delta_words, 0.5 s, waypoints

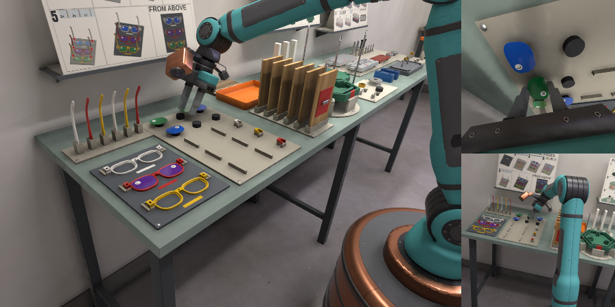R -109 376 892, -33 90 -28, 75 7 -66, 37. Camera 1173, 3 51 86, 100 -6 0

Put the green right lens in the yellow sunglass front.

R right 50 up 21 near 86 tipnear 10 cw 44 tipright 17 close 6
